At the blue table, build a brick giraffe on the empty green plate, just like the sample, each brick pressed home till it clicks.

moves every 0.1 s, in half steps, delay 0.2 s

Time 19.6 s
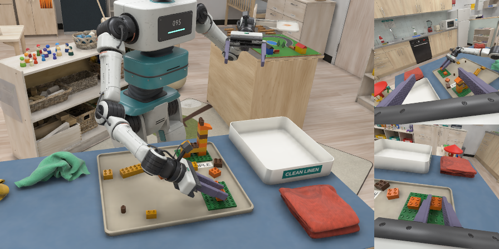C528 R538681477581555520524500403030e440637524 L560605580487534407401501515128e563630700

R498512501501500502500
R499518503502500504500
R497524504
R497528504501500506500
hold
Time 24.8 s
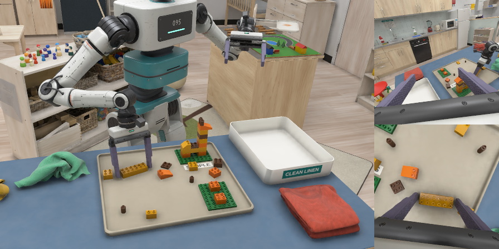C528 R461689512511598483415500447112e384631550 L560605580487534407401501515128e563630700

R500500500500502500460
R500500500500502500460
R500500500500500500460
hold
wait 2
R500500500500500500460
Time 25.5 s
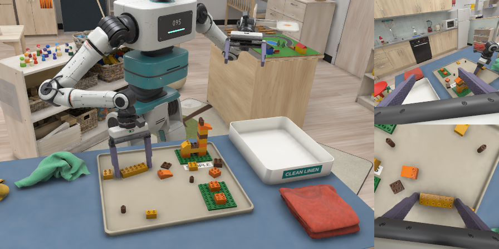C528 R461689512511598483415500447112e384631550 L560605580487534407401501515128e563630700

R500500500500500500490
R500500500500500500490
R500500500500500500490
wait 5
R505480497500498500500
R515462495500494500500
R536460488500482500500
R556466478500472500500
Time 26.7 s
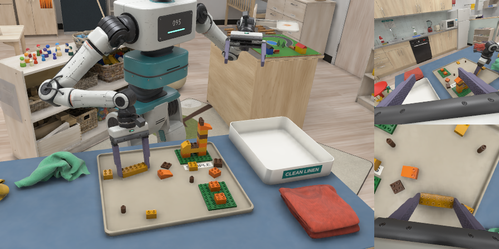C528 R461687511511598483415500447095e384631549 L560605580487534407401501515128e563630700

R568472475500468500500
R571478473500466500500
R573482472500464500500e561504447
R573484472501464497500
R574486474501466497500
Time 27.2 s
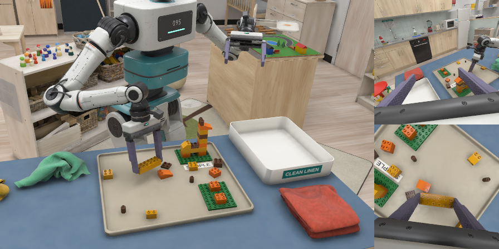C528 R476678506514598486431499427095e396630533 L560605580487534407401501515128e563630700

R574488474499466498500
R574490474499466498500
R571490473499466498500
R571492473499464498500
R571492473500464500500e573496481
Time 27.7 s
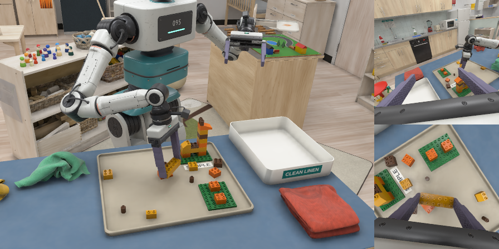C528 R494675499518598491456500410095e414630522 L560605580487534407401501515128e563630700

R571494473500466500500e575494485
R571494473499466498500e572488484
R571494473499466498500
R570496474499466498500
R568498475497468499500
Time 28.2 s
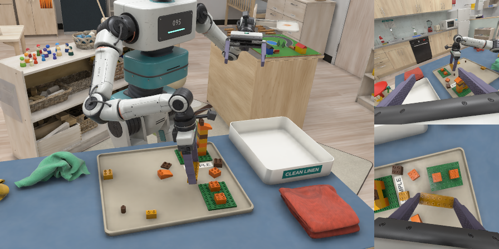C528 R516673491519598499492500400095e435628516 L560605580487534407401501515128e563630700

R561500478497470499500
R545506483499478498500
R526514490499486498500
R511510495
hold
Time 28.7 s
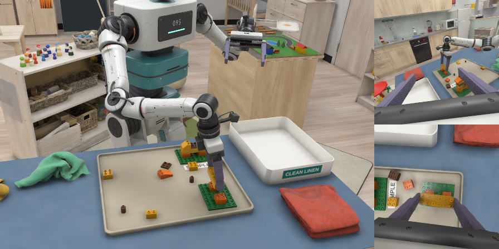C528 R533673484519598504521500402095e453621513 L560605580487534407401501515128e563630700

R500500500
hold
hold
hold
R500516500
R500530500
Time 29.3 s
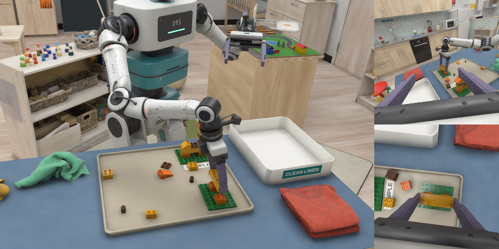C528 R534674484520598504523500403095e454621513 L560605580487534407401501515128e563630700

R501530502
R500522500
R502516499
R500512500
R498516501501500502500
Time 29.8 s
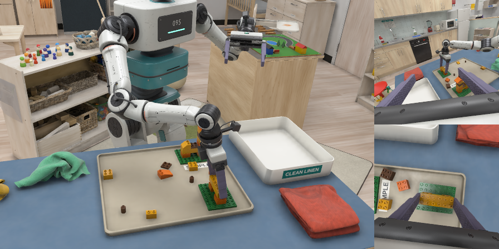C528 R534681484520598504523500403095e454623514 L560605580487534407401501515128e563630700

R496528500502500504500
R494536501500500504500
R492538502
R492538502503500505500
hold
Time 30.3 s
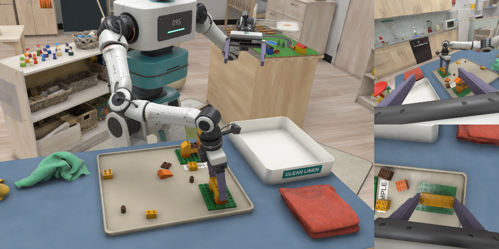C528 R534682484519598505523500403095e455623515 L560605580487534407401501515128e563630700

hold
hold
R496514502501500502500
R500504500500500500511e500506504
R500500500e503506505
hold
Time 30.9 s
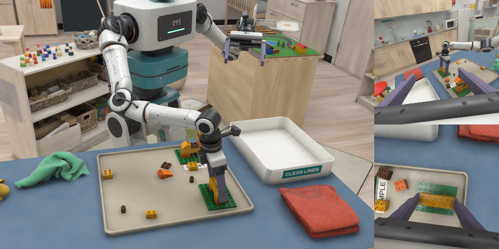C528 R534684484519598505523501403095e455623515 L560605580487534407401501515128e563630700

hold
hold
hold
R500480500
R498458501500498500500
R487442510500492500500
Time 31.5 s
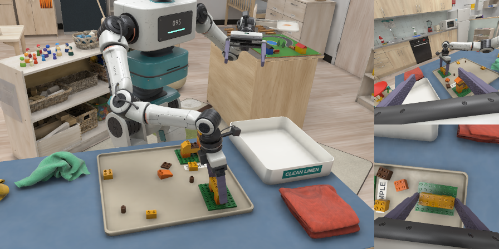C528 R534684484519598505523501403106e456624516 L560605580487534407401501515128e563630700

R475436523500486500460
R461446536500476500460
R450462545500468500460
R446476550503466501500
R444486550503466501460
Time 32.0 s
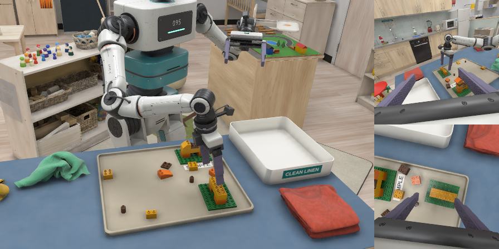C528 R528669490518598507537500407105e449622512 L560605580487534407401501515128e563630700

R444494550503466501476
R442498551503466501500e441490492
R444502550503466501500
R444506550502466499500
R444512550500466500500
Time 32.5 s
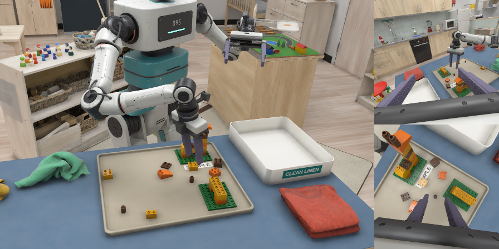C528 R512666503515598513564500423048e433621511 L560605580486534407401501515128e563630700

R444514550501466502500
R446518550503466501500
R445524548503466501500
R450530543503470501500
R460534537500476500500
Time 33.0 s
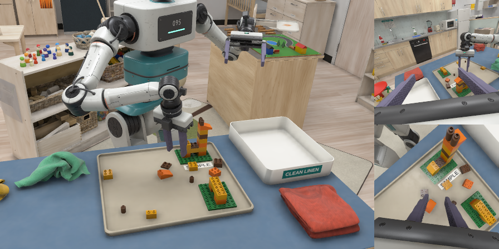C528 R499669516511598517584500445048e418619512 L560605580486534407401501515128e563630700

R475536523500484500500
R487534510501492502500
R495520503
R500506500
hold
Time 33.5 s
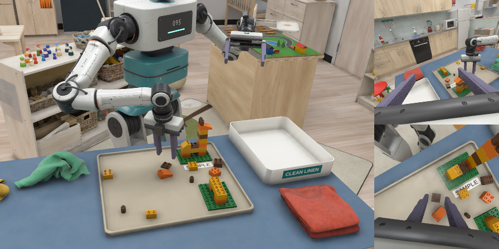C528 R489678524507598519593501463048e410618514 L560605580487534407401501515128e563630700

hold
R500522500
R501542502
R501544502e497518512
R500534500499500498500e497516512
R500524500
